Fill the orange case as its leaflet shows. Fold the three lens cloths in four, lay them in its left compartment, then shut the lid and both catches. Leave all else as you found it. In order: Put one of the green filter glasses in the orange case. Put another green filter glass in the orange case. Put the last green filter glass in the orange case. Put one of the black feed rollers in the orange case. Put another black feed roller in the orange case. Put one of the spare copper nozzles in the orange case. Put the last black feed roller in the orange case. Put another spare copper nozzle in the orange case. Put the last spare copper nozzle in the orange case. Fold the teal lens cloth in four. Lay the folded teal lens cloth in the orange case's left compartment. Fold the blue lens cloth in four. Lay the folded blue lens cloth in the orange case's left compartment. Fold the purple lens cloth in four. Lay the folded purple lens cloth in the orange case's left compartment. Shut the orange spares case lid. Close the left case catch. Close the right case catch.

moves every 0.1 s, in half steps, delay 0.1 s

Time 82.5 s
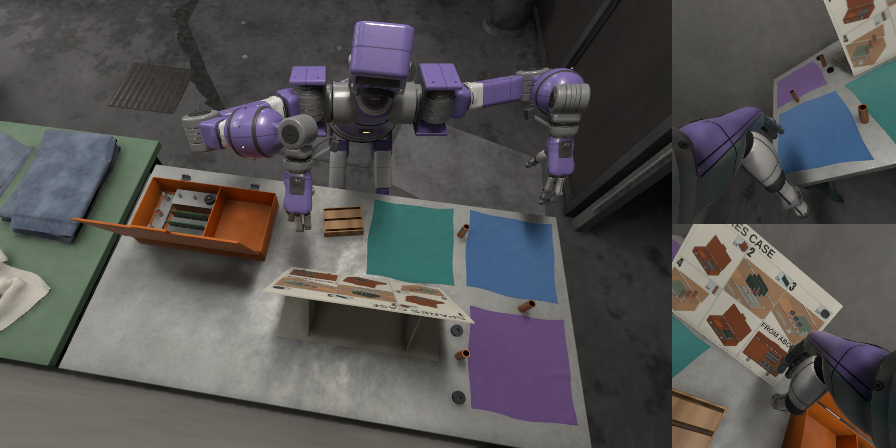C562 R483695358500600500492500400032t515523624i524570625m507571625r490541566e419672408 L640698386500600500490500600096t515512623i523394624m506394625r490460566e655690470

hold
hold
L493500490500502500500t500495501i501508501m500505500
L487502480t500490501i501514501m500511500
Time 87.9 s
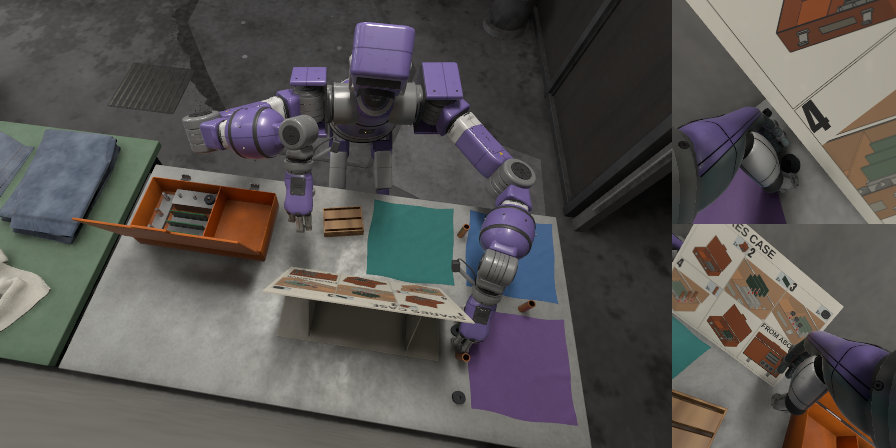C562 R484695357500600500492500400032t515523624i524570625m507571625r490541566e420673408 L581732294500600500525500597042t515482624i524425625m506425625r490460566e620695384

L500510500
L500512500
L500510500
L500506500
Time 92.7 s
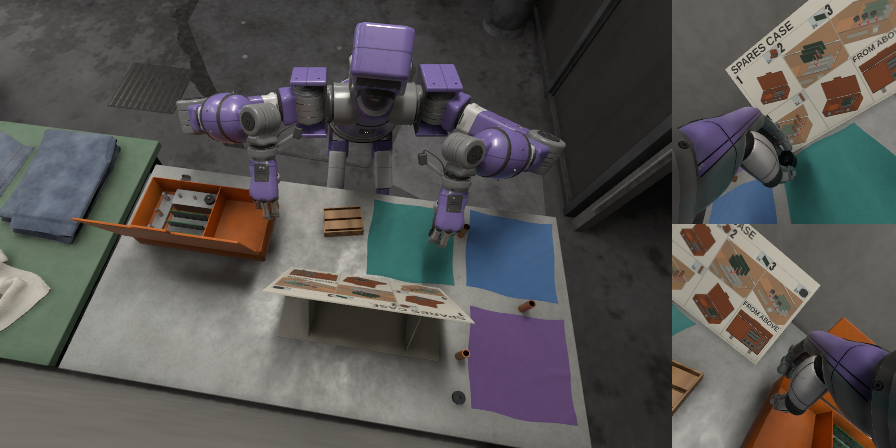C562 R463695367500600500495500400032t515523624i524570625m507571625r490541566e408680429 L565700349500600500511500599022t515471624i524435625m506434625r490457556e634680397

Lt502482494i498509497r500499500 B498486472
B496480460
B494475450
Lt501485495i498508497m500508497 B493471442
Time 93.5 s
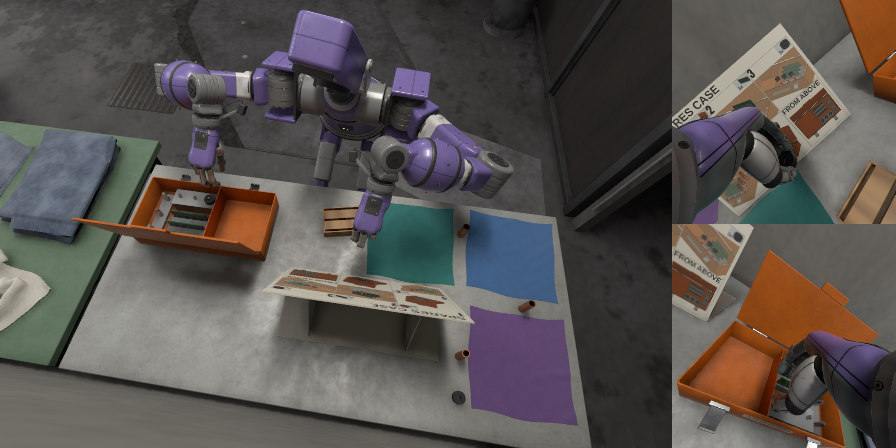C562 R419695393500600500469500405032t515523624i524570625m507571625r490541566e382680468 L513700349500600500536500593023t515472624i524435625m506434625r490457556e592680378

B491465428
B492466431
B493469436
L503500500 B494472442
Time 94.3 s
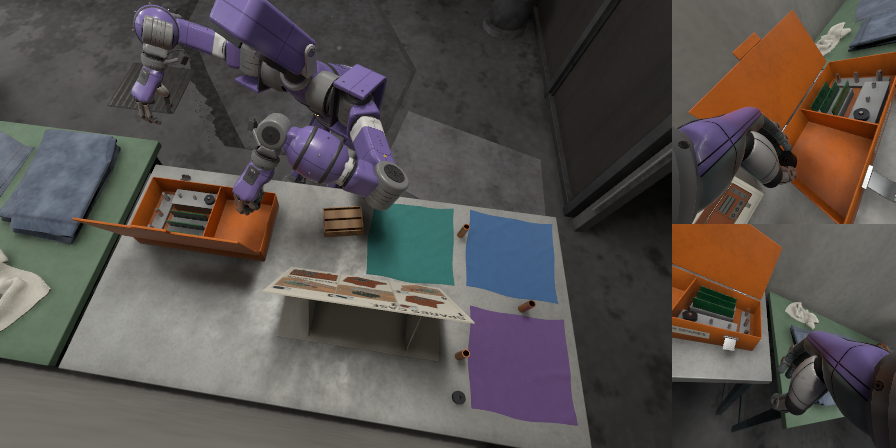C562 R373695447500600500438500422032t515523624i524570625m507571625r490541566e365680530 L446700373501600500567500575023t515472624i524435625m506434625r490457556e530680371

hold
hold
hold
hold
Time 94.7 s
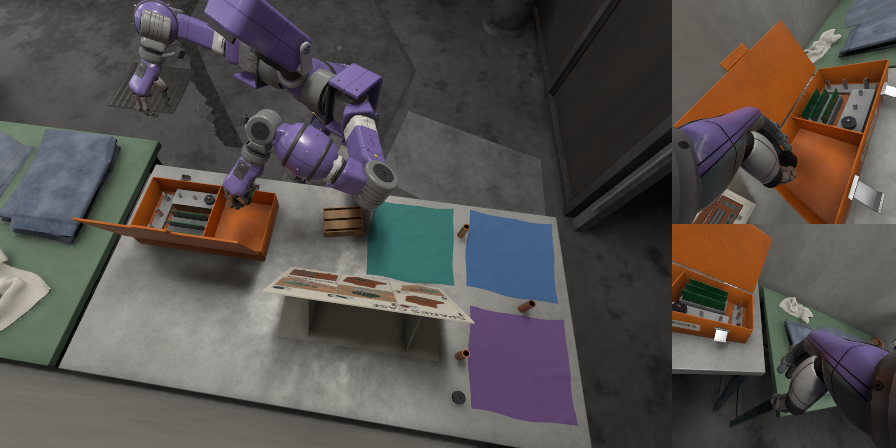C562 R371695451500600500436500423032t515523624i524570625m507571625r490541566e365680534 L442700375500600500569500573023t515472624i524435625m506434625r490457556e526680371

hold
hold
hold
L490502504
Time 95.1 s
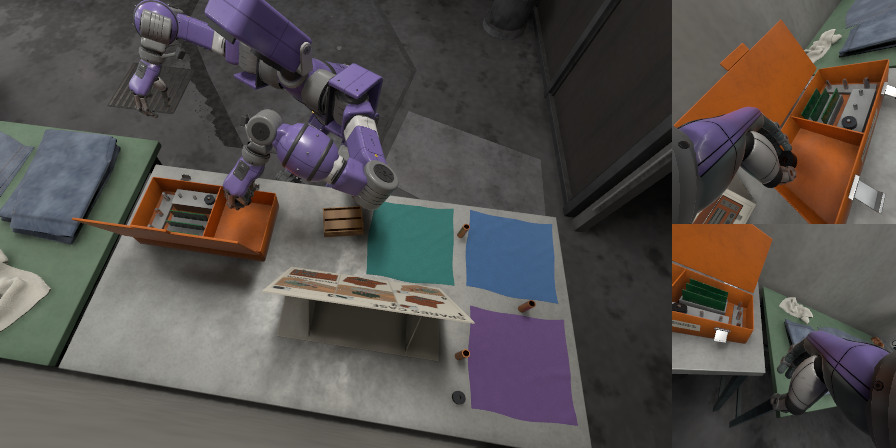C562 R371695451500600500436500423032t515523624i524570625m507571625r490541566e365680534 L442700375500600500569500573023t515472624i524435625m506434625r490457556e526680371

L478504509
L466506513
L453506517
L443508520
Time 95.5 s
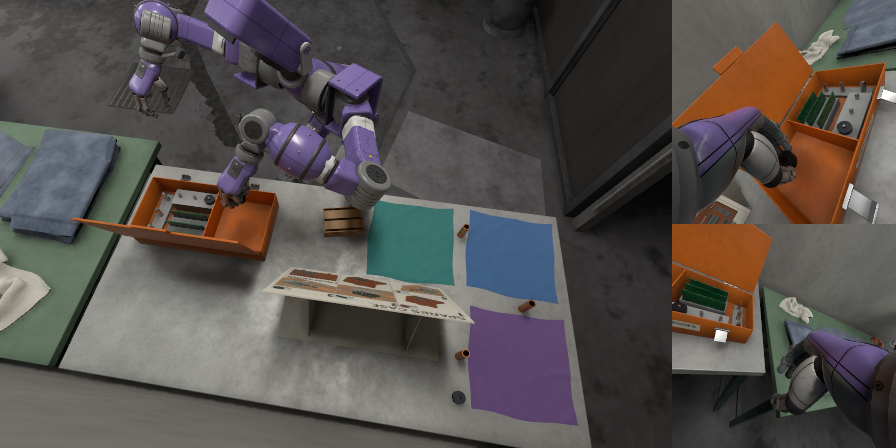C562 R371695451500600500436500423032t515523624i524570625m507571625r490541566e365680534 L437701377500600500569500573023t515472624i524435625m506434625r490457556e521680371

L435512524
L435512524
L434510526e437494506
L433510524e440492509
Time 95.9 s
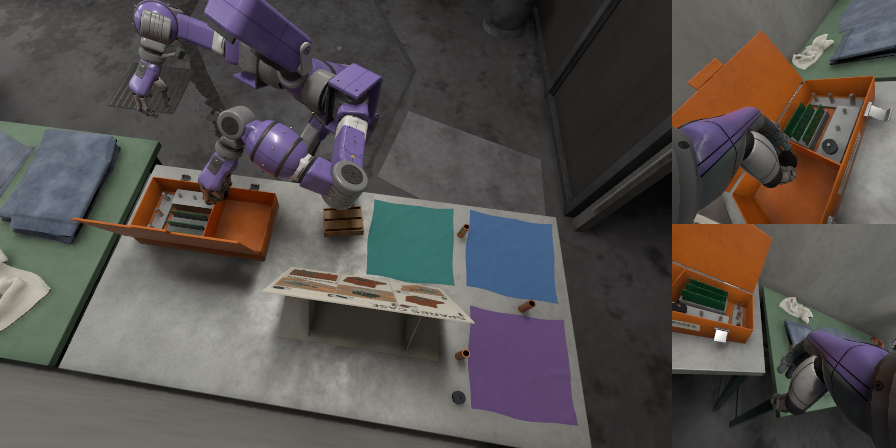C562 R371695451500600500436500423032t515523624i524570625m507571625r490541566e365680534 L423703382501600500569500573023t515472624i524435625m506434625r490457556e507679371

L433510524
L434510526499502501500t502486496
L435512524t502484495i498508498m500508497
L440520520t502487496i499506498m500507497
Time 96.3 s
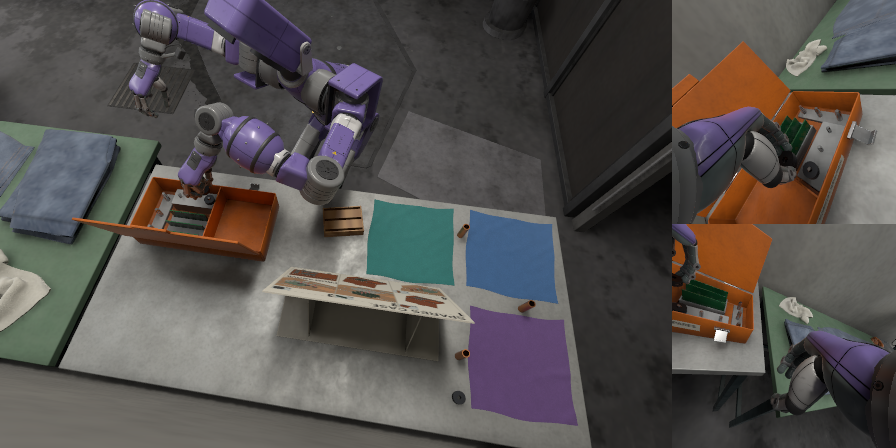C562 R371695451500600500436500424032t515523624i524570625m507571625r490541566e365680534 L409705387500600500569500572022t515472624i524435625m506434625r490457556e493678374

L447528519501500501500
L463536513t501487497
L477542508t500487497i499506499
L487538504
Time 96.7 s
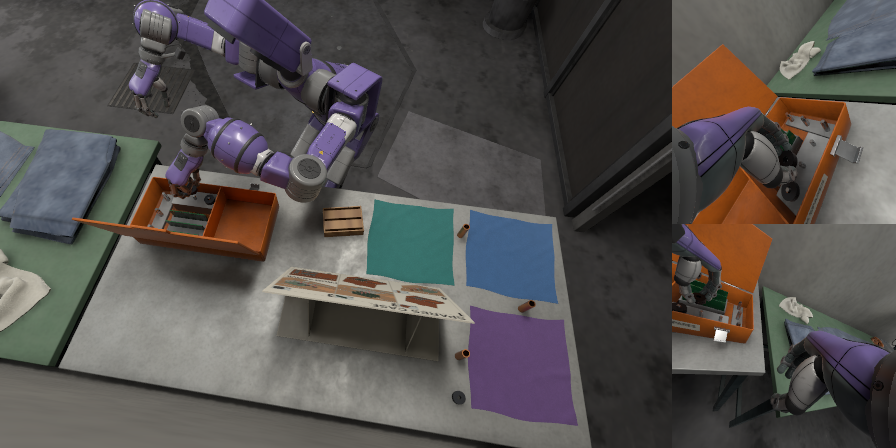C562 R371695451500600500436500423032t515523624i524570625m507571625r490541566e365680534 L399710391500600500569500572022t516472624i524435624m507434625r490457556e483681377

L491528502e496506501
L496514501
hold
hold
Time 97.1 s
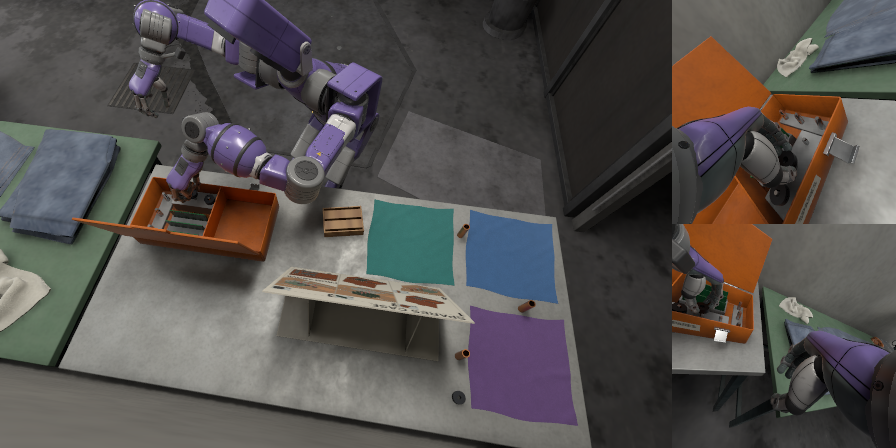C562 R371695451500600500436500423032t515523624i524570625m507571625r490541566e365680534 L397717391500600500569500572023t516472624i524435625m507434625r490457556e482683377

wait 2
L500500500
hold
L500504500
L500506497
L500506497
L501506499
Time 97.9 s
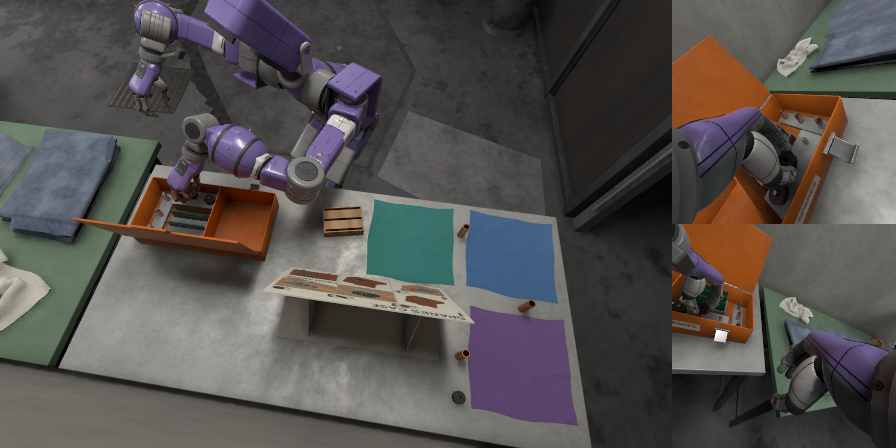C562 R371695451500600500436500423032t515523624i524570625m507571625r490541566e365680534 L397717391500600500569500572023t516472624i524435625m507434625r490457556e482684377

L500508500
L500508500
L500508500
L500510500
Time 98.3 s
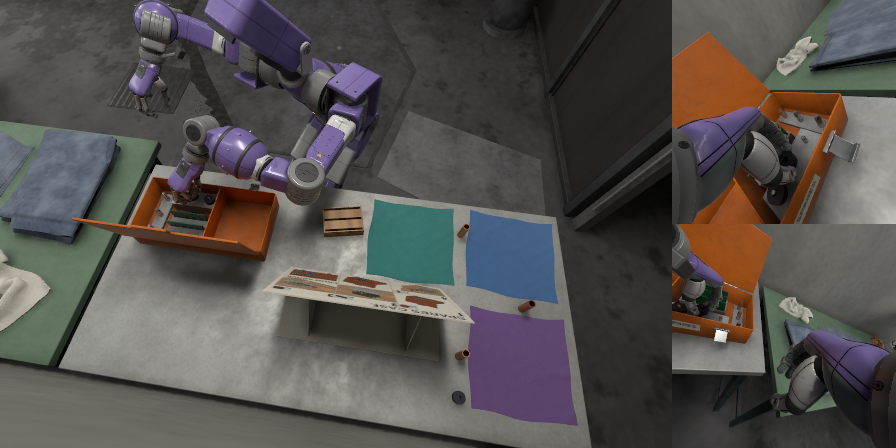C562 R371695451500600500436500423032t515523624i524570625m507571625r490541566e365680534 L397719391500600500569500572023t516472624i524435625m507434625r490457556e482684377

L500510500
L500508500
L500506500t499486496m500506498
L499506499
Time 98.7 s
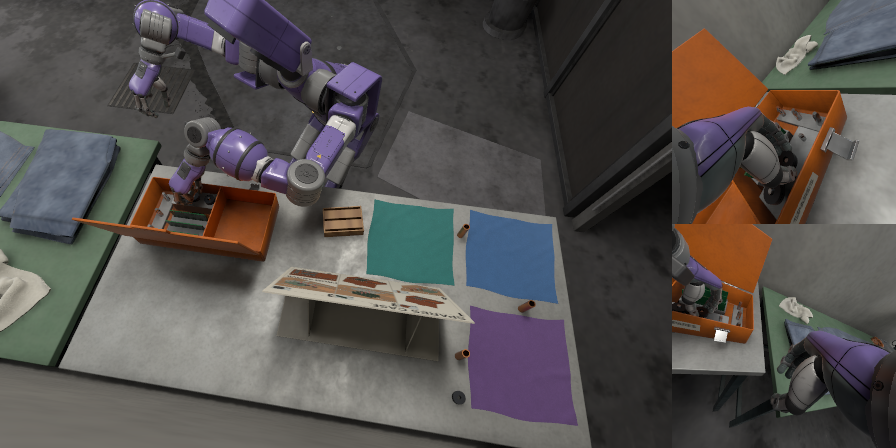C562 R371695451500600500436500423032t515523624i524570625m507571625r490541566e365680534 L397721391500600500569500572023t516472624i524435625m507434625r490457556e483686377

L499508499
L500510500
L501508499t501484496i499507498
L501508499
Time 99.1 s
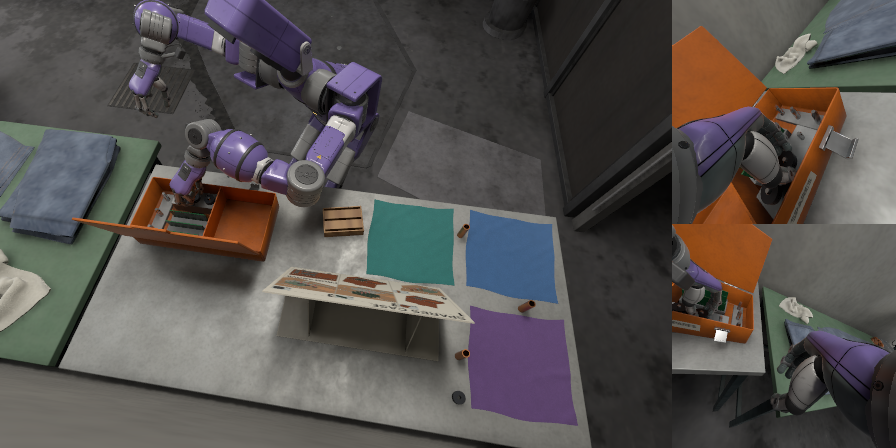C562 R371695451500600500436500423032t515523624i524570625m507571625r490541566e365680534 L397723391500600500569500572023t514472624i524436625m507434625r490457556e483687377

Lt501482495i498508498m499508498
L500500500t502480494i498509497m499509497
Lt502481494
L500500497
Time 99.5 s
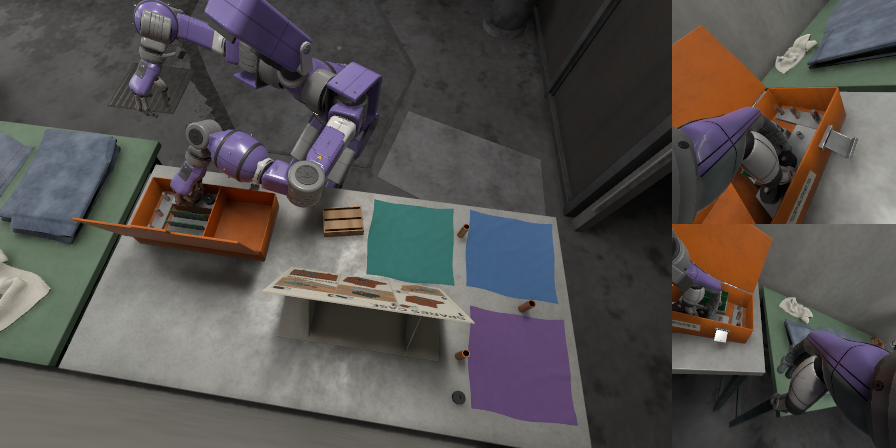C562 R371695451500600500436500423032t515523624i524570625m507571625r490541566e365680534 L397723391500600500569500572022t514472624i523436625m506434625r490457556e483687377

hold
hold
hold
Lt501486496i499506498m500506498
Lt500496499i500502499m500502499
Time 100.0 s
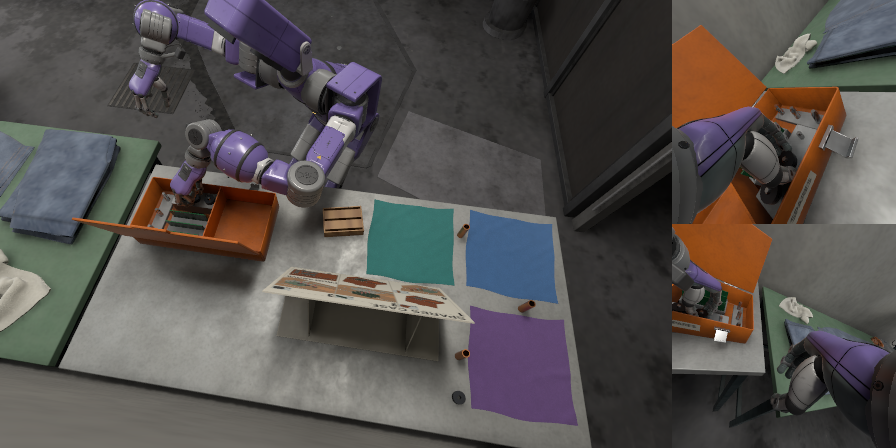C562 R371695451500600500436500423032t515523624i524570625m507571625r490541566e365680534 L397723391500600500569500572022t515472624i523435625m506435625r490457556e483687377

Lt500501500i500499500m500499500
Lt500501500i500499500m500498500
Lt500501500i500498500m500498500
Lt500502500i500497500m500497500
Lt500503500i500496500m500497500
Li500498500
Li500499500m500498500r500501502
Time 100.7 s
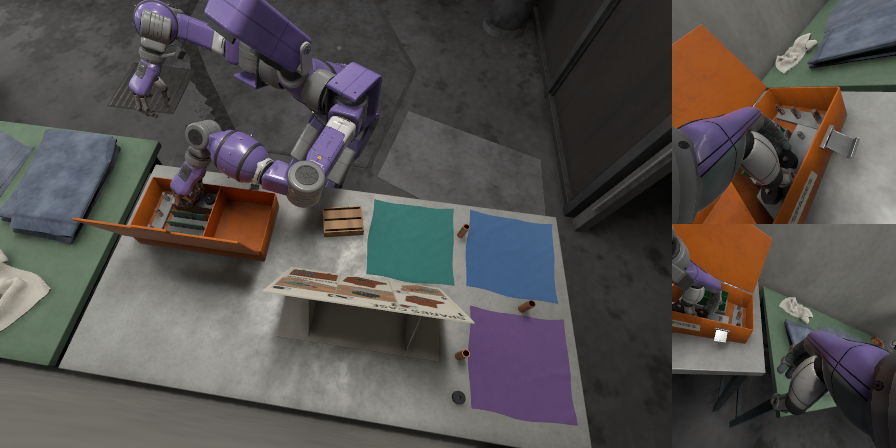C562 R371695451500600500436500423032t515523624i524570625m507571625r490541566e365680534 L397723391500600500569500572030t515476624i524432625m506431625r490457556e483687377

Li500499500r500501505
Lr500502505
hold
Lt499501500
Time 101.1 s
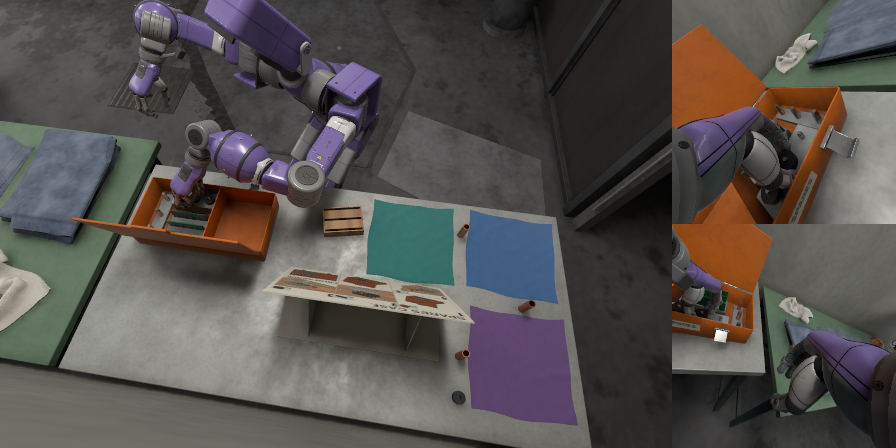C562 R371695451500600500436500423032t515523624i524570625m507571625r490541566e365680534 L397723391500600500569500572032t515477624i524430625m506429625r490458559e483687377

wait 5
Lt501501500
L501498501
L501488501
L501474501
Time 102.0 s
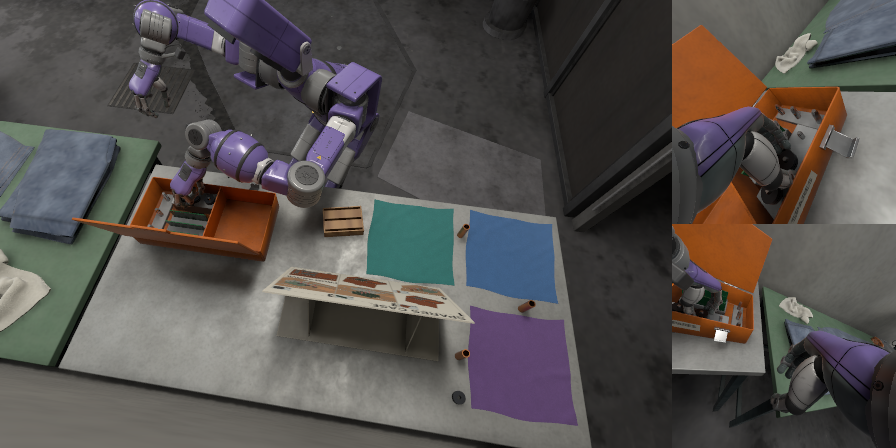C562 R371695451500600500436500423032t515523624i524570625m507571625r490541566e365680534 L397722391500600500569500572033t515477624i524430625m506429625r490459561e483687377

L504458502
L514452498r500501502
L540456490t500499500r500501503
L566468483500498500500r500501504
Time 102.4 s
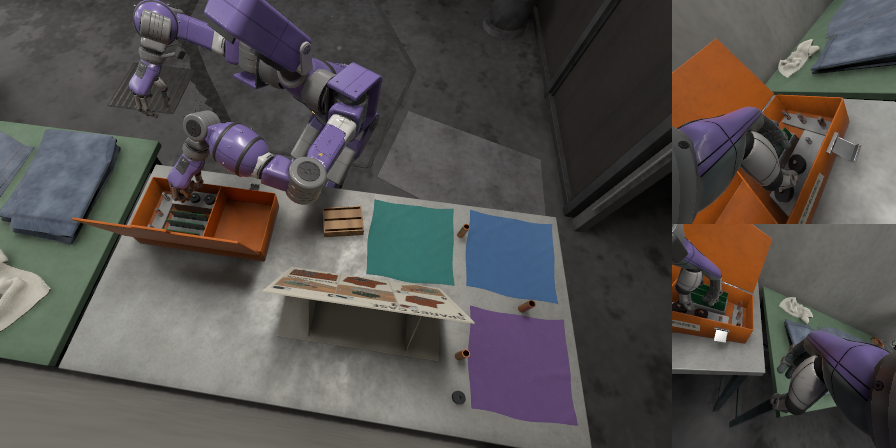C562 R371695451500600500436500423032t515523624i524570625m507571625r490541566e365680534 L400714391500600500569500572034t515478624i524430625m506429625r490459562e483683377

L580474478e570486479
L583480478500498497500
L586480478500498497500
L586480478500498500500
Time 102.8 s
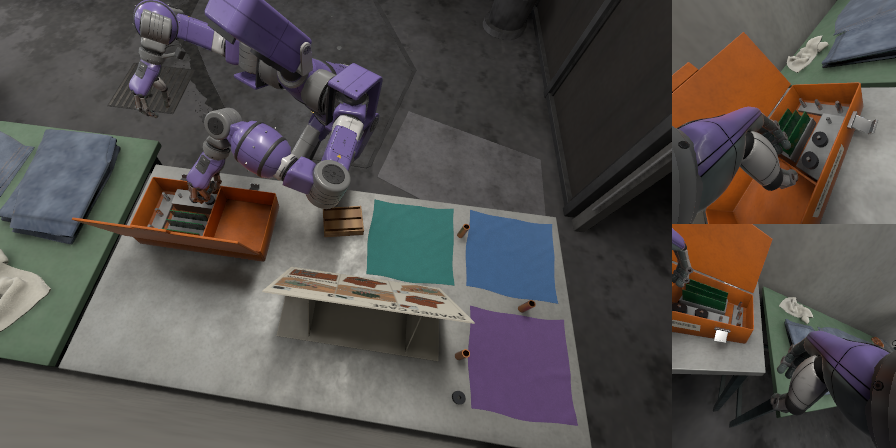C562 R371695451500600500436500423032t515523624i524570625m507571625r490541566e365680534 L416708386500600500568500573033t515477624i524430625m506429625r490460566e497681372

L587480477500496500500
L584480476
L584480476500498497500e583494502
L584482476500498497500e583494508
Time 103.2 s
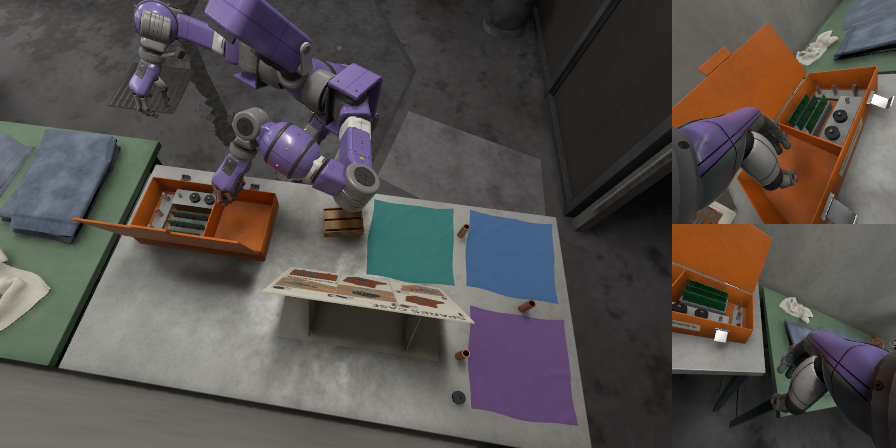C562 R371695451500600500436500423032t515523624i524570625m507571625r490541566e365680534 L435704381499600500567501574033t515477624i524430625m506429625r490460566e515681370

L577482480501498499500e577498510
L566484483501498499500
L550490486
L534492490
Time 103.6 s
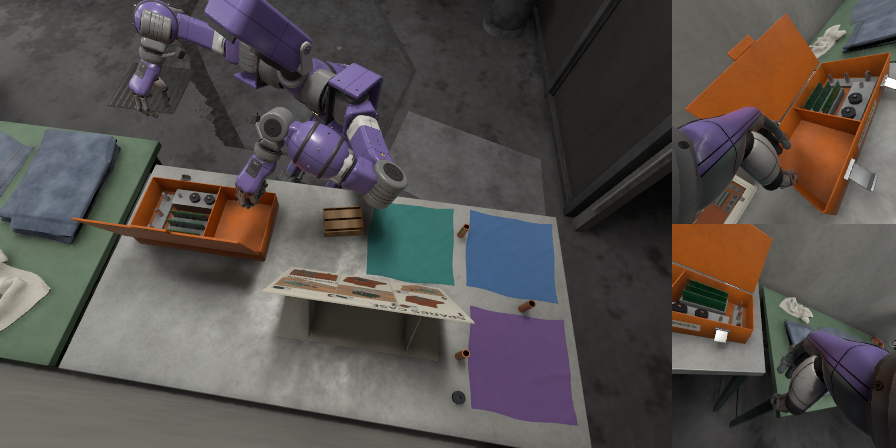C562 R371695451500600500436500423032t515523624i524570625m507571625r490541566e365680534 L450701377500600500566500575033t515477624i524430625m506429625r490460566e531681372

L517496495
hold
hold
hold
B500501502
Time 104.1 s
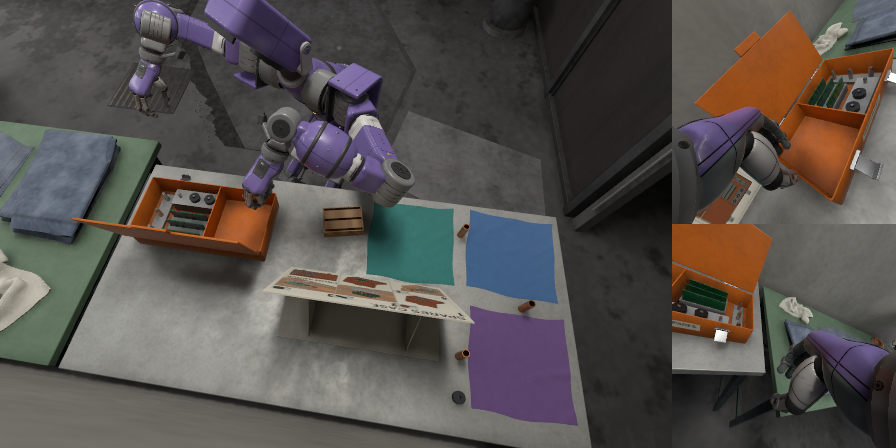C562 R371695451500600500436500423032t515523624i524570625m507571625r490541566e365680534 L453700376500600500566500575033t515477624i524430625m506429625r490460566e536681374

B500504508
B499508518
B499512528
B498516537
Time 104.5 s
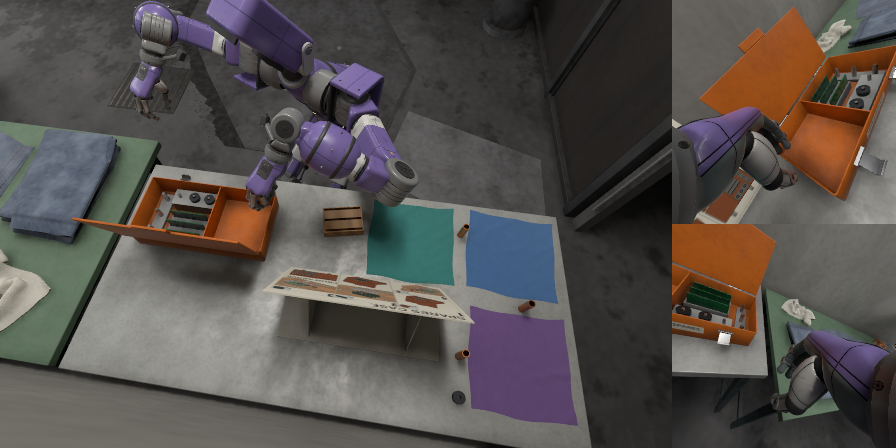C562 R373695448500600500438500422032t515523624i524570625m507571625r490541566e365680530 L457700375501600500564500577033t515477624i524430625m506429625r490460566e540681374

B498520546
B497524554
B497527560
B496530567
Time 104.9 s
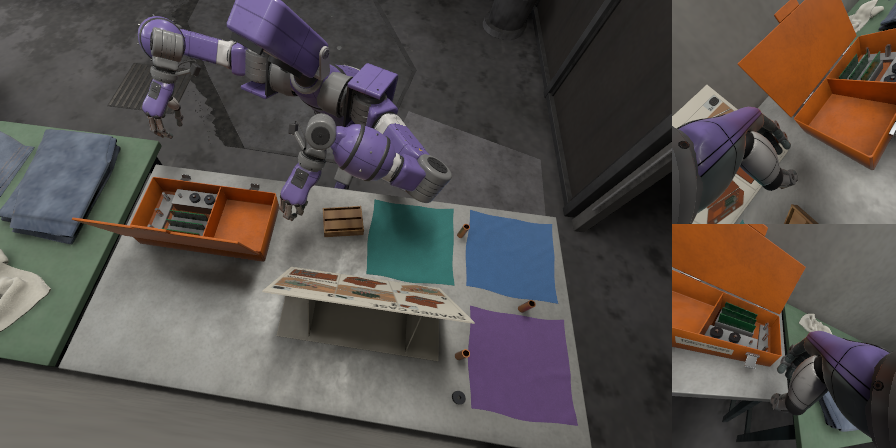C562 R387695429500600500448500414032t515523624i524570625m507571625r490541566e369680510 L481700368500600500553500585033t515477624i524430625m506429625r490460566e563681377

B495532573
B495533577
B495535581
B495536582
